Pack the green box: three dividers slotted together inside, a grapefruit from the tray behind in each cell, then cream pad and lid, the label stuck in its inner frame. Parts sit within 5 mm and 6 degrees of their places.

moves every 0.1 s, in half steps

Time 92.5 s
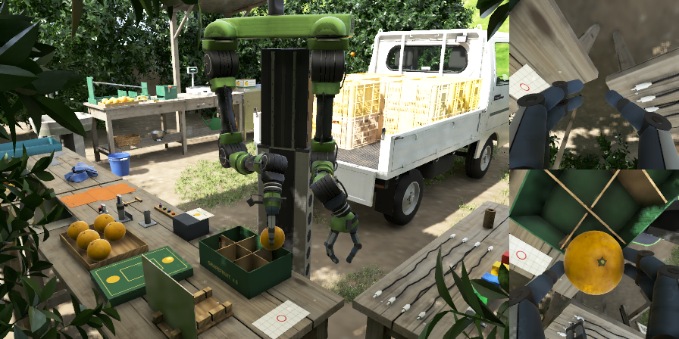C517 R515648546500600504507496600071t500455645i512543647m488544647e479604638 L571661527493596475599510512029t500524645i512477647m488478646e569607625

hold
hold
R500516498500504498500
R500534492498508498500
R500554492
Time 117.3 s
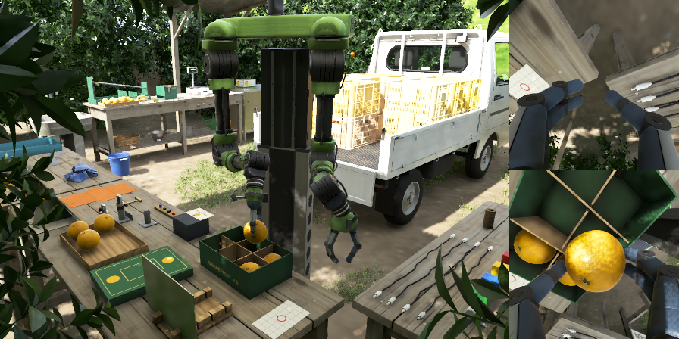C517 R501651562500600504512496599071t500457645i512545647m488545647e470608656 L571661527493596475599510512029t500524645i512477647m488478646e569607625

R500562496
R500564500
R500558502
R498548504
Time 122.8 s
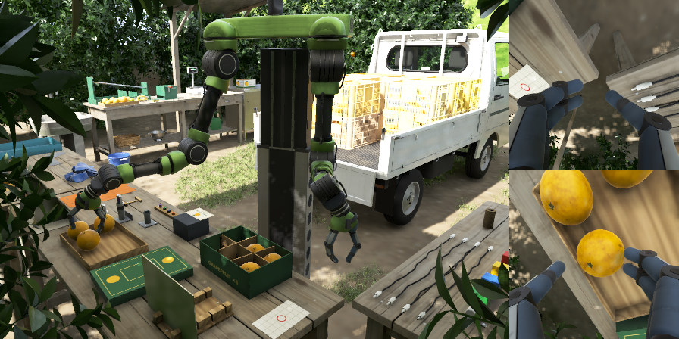C517 R337663593478597510594519528076t500453645i512546646m488546647e437600641 L571660528494596474599510512029t500524645i512477647m488478646e569607625

hold
L478498512500506500500t500497500i500504500m500503500
L452496526502514498500t500496500i500505500
L416492544506530498500i500504500m500504500
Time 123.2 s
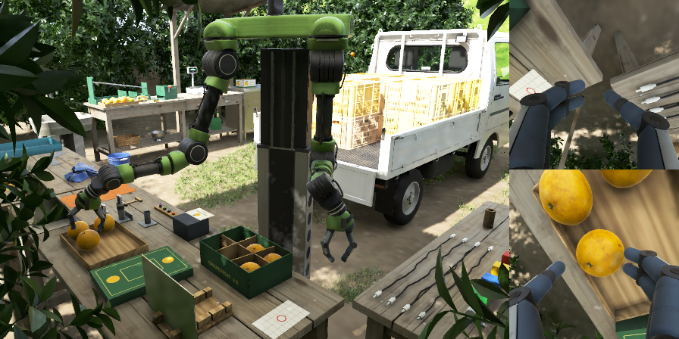C517 R337663593478597510594519528076t500453645i512546646m488546647e437600641 L566660530493597475599509507023t500521645i512481647m488480646e569607626

L390486556510544496500t500496499i500503499
L372480565514558496500t500499500i500501500
L364478569516566496500t500496499i500504499m500502500
L366476569516572496500t500501501i500499501m500499501
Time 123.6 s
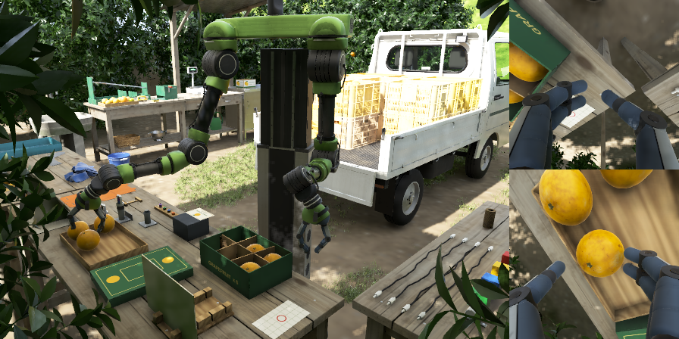C517 R337663593478597510594519528076t500453645i512546646m488546647e437600641 L545657540490598485597506476017t500518645i512484646m488483646e573607629

L370480567516574496500t500496499i500503499m500503499
L378484562518576494500t500502501i500498501m500500501
L384492558518576494500
L396506550518574494500m500499501
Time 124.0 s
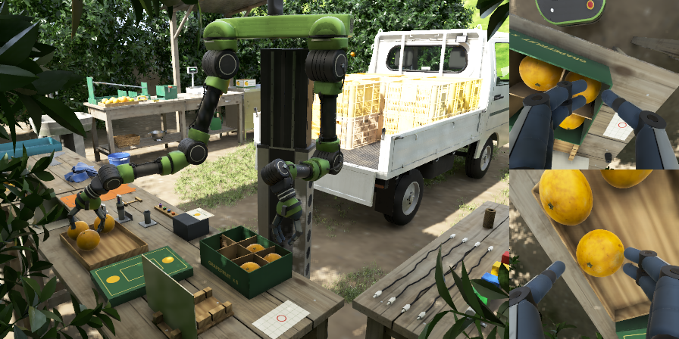C517 R337663593478597510594519528076t500453645i512546646m488546647e437600641 L525655550491600499579507439019t500519645i512482647m488482647e575607625

L412520544516568496500
L438532530512554498500
L462538520510538498500
L484530510506522500500
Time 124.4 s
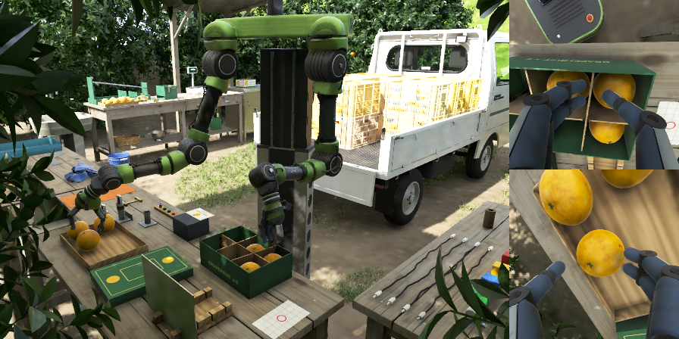C517 R337663593478597510594519528076t500453645i512546646m488546647e437600641 L515659555494600508559510420020t500519646i512482647m488482647e573608622

hold
hold
hold
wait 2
L502508502
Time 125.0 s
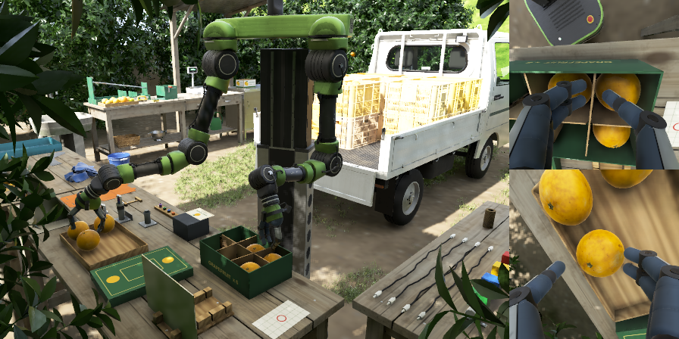C517 R337663593478597510594519528076t500453645i512546646m488546647e437600641 L514662556494599510555511417020t500519646i512482647m488482647e573608622

L500518504498500500500
L500526504
L502526504
L502518504
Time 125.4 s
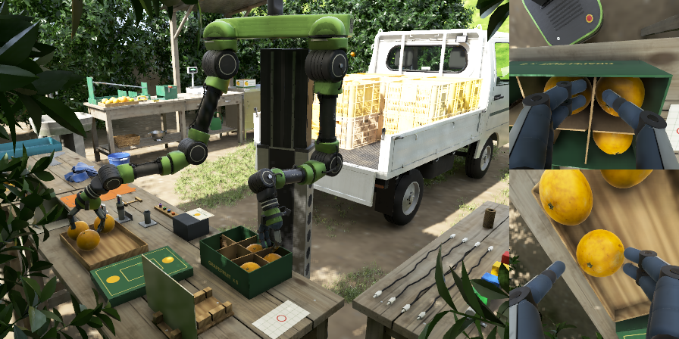C517 R337663593478597510594519528076t500453645i512546646m488546647e437600641 L514665556495599509555510417019t500518645i512482647m488482647e573608622

hold
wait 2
L504502500
Lt500503501
Lt500497501i500506500m500506500
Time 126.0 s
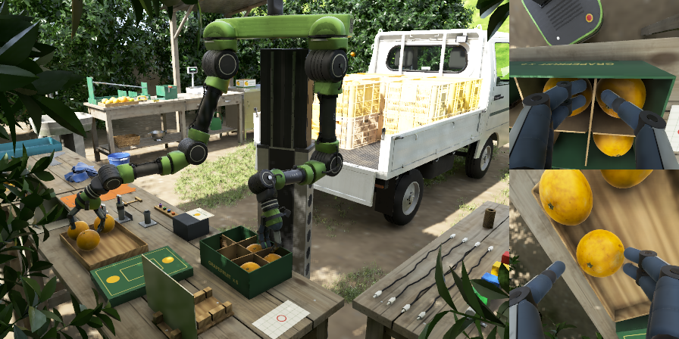C517 R337663593478597510594519528076t500453645i512546646m488546647e437600641 L514666556495599509555510417018t500518645i512482647m488482647e573608622

Lt500496501
Lt500496500i500506499m500506499
Lt500495500i500506500m500506500
Lt500495500i500506500m500506500
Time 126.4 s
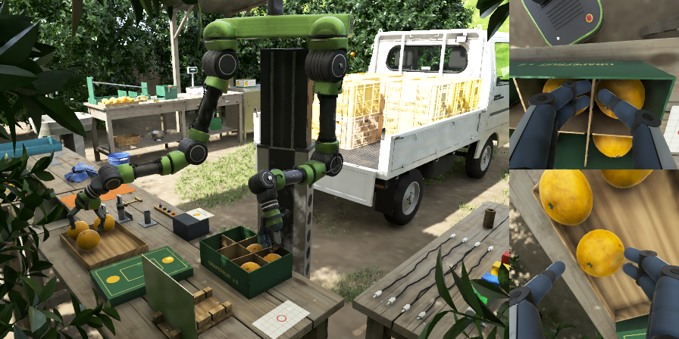C517 R337663593478597510594519528076t500453645i512546646m488546647e437600641 L514666556495599509555510417007t500513645i512489647m488489647e573608622

Lt500495500i500505500m500505500
Lt500495500i500506500m500505500
Lt500498499i500502499m500503499
Lt500495497i500504497m500505497
Lt500492496i500506497m500507496
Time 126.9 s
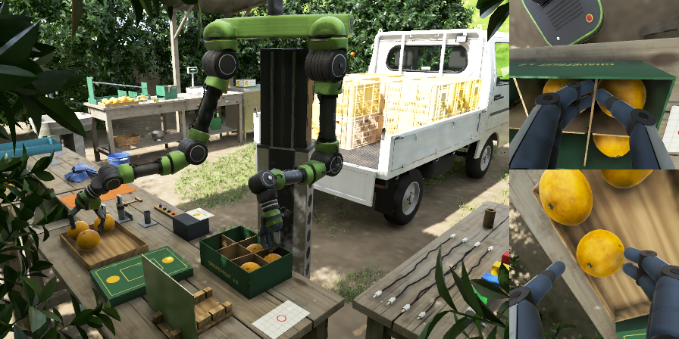C517 R337663593478597510594519528076t500453645i512546646m488546647e437600641 L514666556495599509555510417000t500509646i512493647m488492647e573608622

Lt500492496i500506497m500507496
Lm500507497
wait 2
L502500502
L500500504500496500500
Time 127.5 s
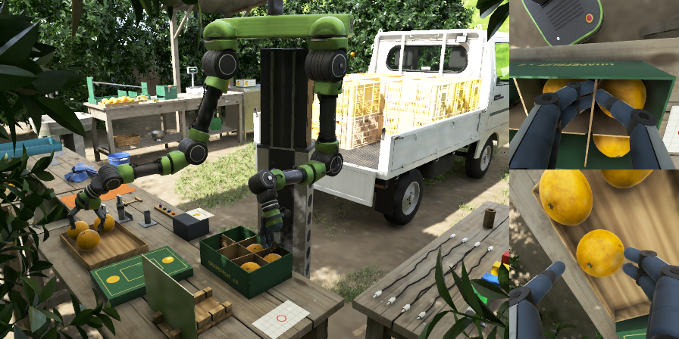C517 R337663593478597510594519528076t500453645i512546646m488546647e437600641 L514666556495599509555510417000t500508645i512493646m488493647e573608622

L498500504500494500500
L498498506500492500500
L498498506500492502500
L498498506500490502500
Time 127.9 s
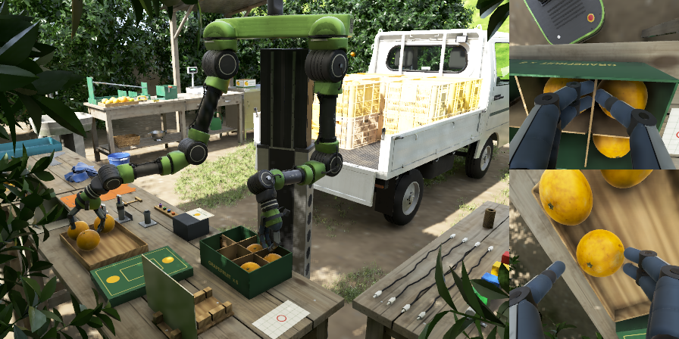C517 R337663593478597510594519528076t500453645i512546646m488546647e437600641 L513666557494599509558510419000t500508645i512493646m488493647e573608622

L498500506500490500500
L500500506500490500500
L500500506500492500500
L498498506500492500500
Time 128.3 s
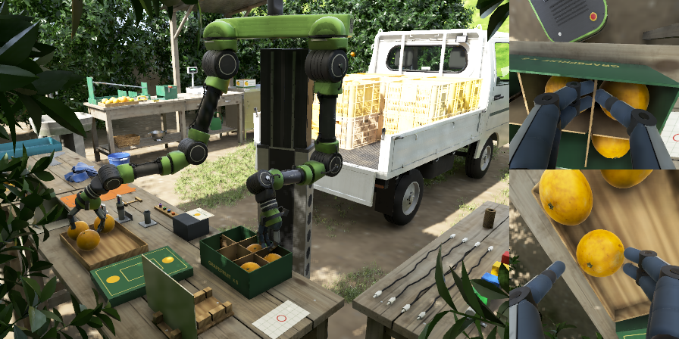C517 R337663593478597510594519528076t500453645i512546646m488546647e437600641 L513666558494599508562511423000t500508645i512493646m488493647e573608621

L498498506500494500500
hold
hold
hold
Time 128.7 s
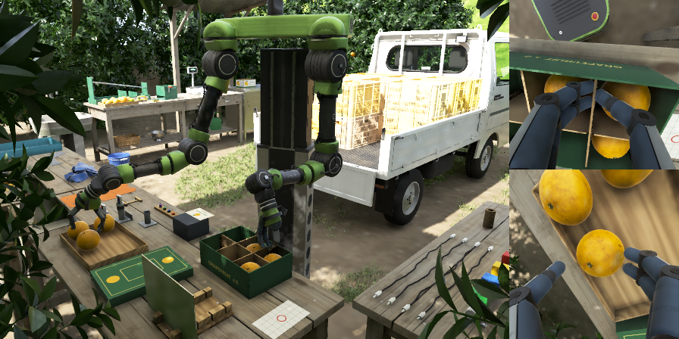C517 R337663593478597510594519528076t500453645i512546646m488546647e437600641 L512666558493599508564510424000t500508645i512493646m488493647e572608621

hold
R504498500t500499500i500501500m500502500 Lt500496498i500504498m500504498
R506498498 Lt500499500i500501500m500501500
Lt500501500i500499500m500499500
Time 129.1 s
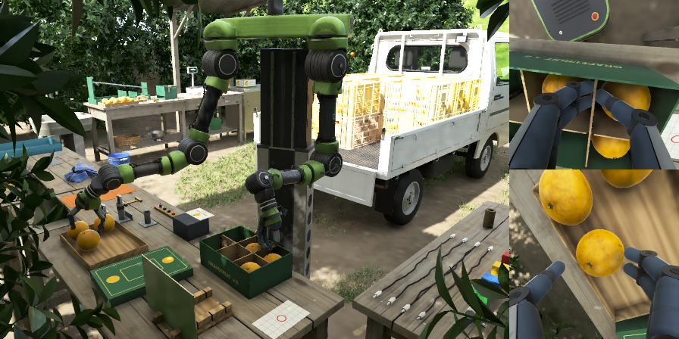C517 R337663593478597510594519528077t500452645i512546646m488546647e437600641 L512666558493599508564510424000t500509645i512493646m488493647e572608621

Rt500499500 L504496500t500502500i500497500m500497500
L504476500t500503500i500496500m500496500
L504454500500498500500t500505500i500494500m500494500
L510434498500494500500
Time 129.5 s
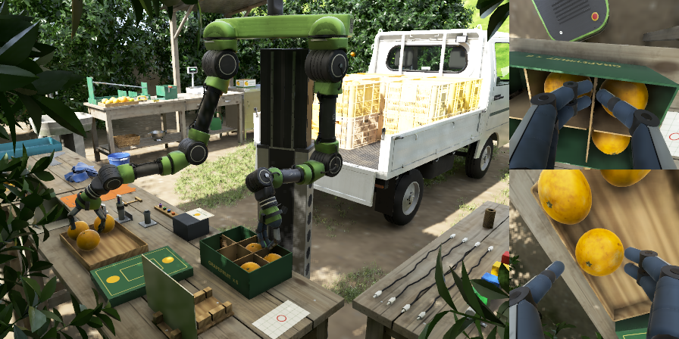C517 R338663593478597510594519528078t500452645i512547646m488547647e437600641 L513663558493599508565511424007t500513645i512488647m488488647e572608621

L520428490500486500500t500503500
L550442476500472500500t500502500
L580466458500458500500
L610496444500450500500
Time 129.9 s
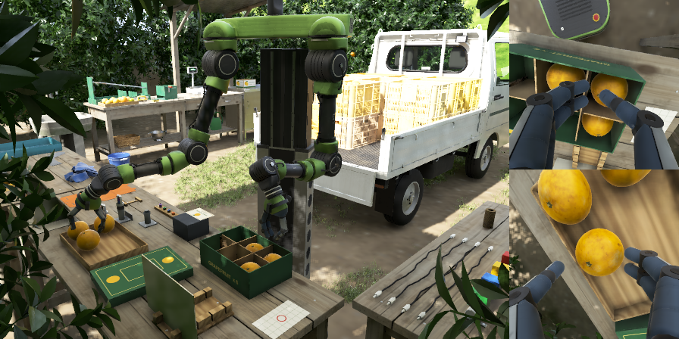C517 R338663593478597510594519528078t500452645i512547646m488547647e437600641 L517654556492599507572511431013t500516645i512485647m488485647e572608621

L626518434500448500500
L628528433498452500500
L620530438498458498500
L598522452498470498500
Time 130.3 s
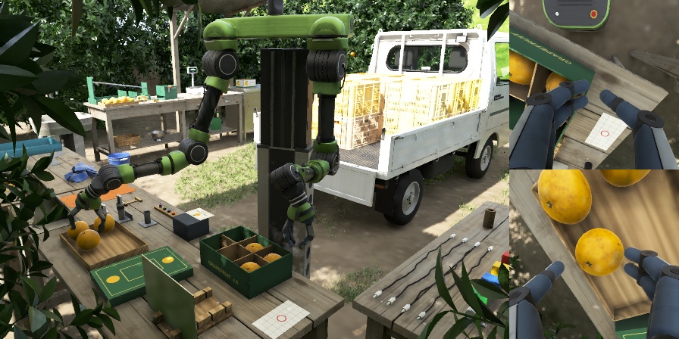C517 R338663593478597510594519528078t500452645i512547646m488547647e437600641 L539657544490599505589511457014t500516645i512485647m488485647e571608624

L574514464498480498500
L544508478
hold
L508500498
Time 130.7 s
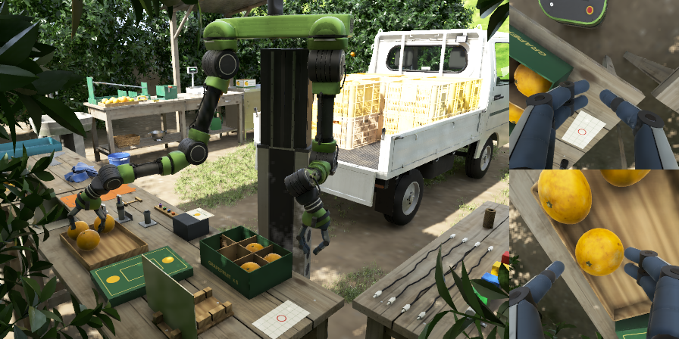C517 R338663593478597510594519528078t500452645i512547646m488547647e437600641 L548659539490599504593511465014t500516645i512485647m488485647e570608623

hold
L502498502500500500500
hold
R502510502t500495500i500506500m500505500
R502532502
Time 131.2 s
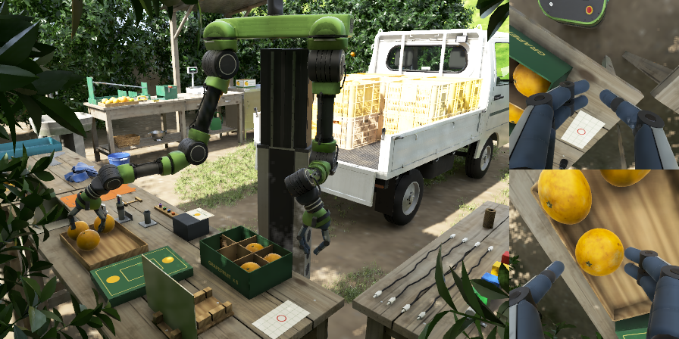C517 R338663593478597510594519528079t500451645i512547646m488548647e437600641 L548659539490599503593510465014t500516645i512485647m488485647e570608623

R502550504
R502558504
R502548504
hold
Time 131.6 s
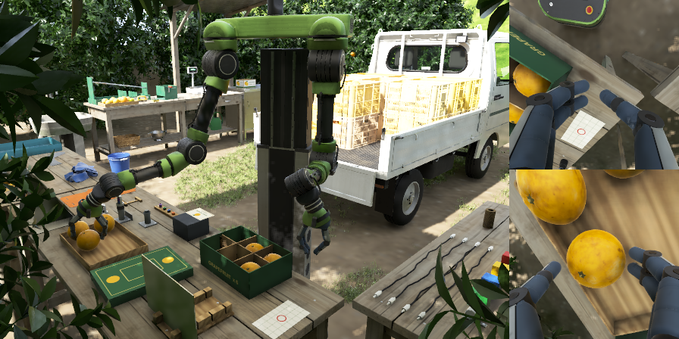C517 R338672593478597510594518529088t500447645i512552646m488552647e436600640 L548659539490599503593510465014t500516645i512485647m488485647e570608623

R502510502500500500500
hold
hold
hold
Rt500508500i500491500m500492500
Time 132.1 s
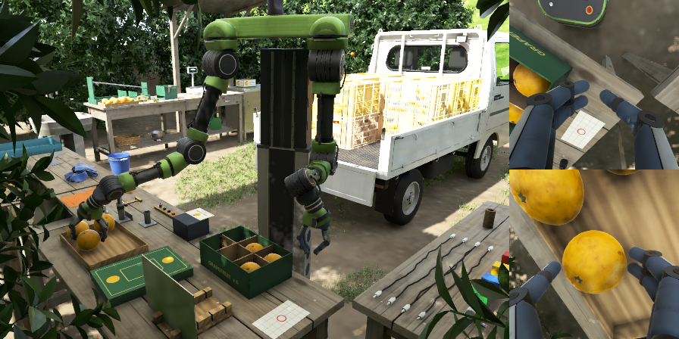C517 R338674593478597510594518528088t500447645i512552646m488552647e435599640 L548659539490599503593510465014t500516645i512485647m488485647e570608623

Rt500512500i500487500m500489500
Rt500512500i500488500m500489500
Rt500502500i500499500m500499500
Rt500508500i500496500m500496500
Rt500514499i500491500m500491500
Rt500515499i500489500m500489500
Rt500517498i500486499m500486499
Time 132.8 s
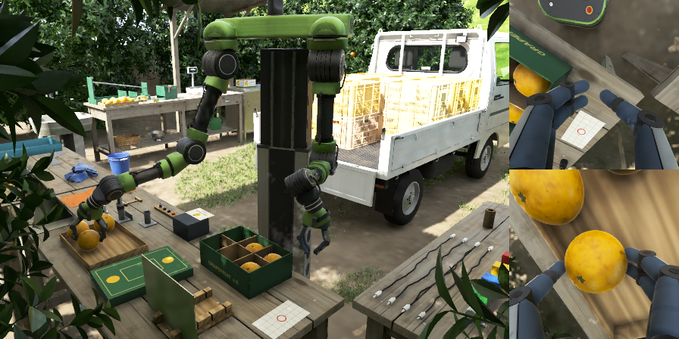C517 R338674593478597510594518529074t500455645i512545646m488546647e435599640 L548659539490599503593510465014t500516645i512485647m488485647e570608623

Ri500485499m500485499
hold
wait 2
R502484500
R502464500
